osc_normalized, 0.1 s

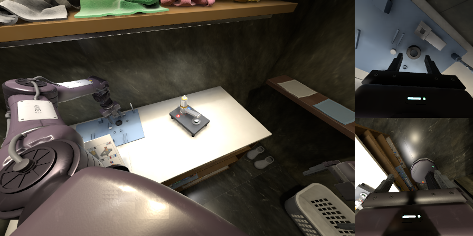R 356 -300 294, 0 0 -100, -87 -50 0, 110. L 375 652 55, 0 0 -100, 98 -18 0, 60. Base. Camera 122 39 683, 56 31 -77, 48 -88 0

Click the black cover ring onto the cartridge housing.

[0.000, 0.000, 0.000, 0.000, 0.000, 0.000, -1.00, 0.000, 0.000, -0.056, 0.000, 0.000, 0.000, -0.09, 0.000, 0.000, 0.000]
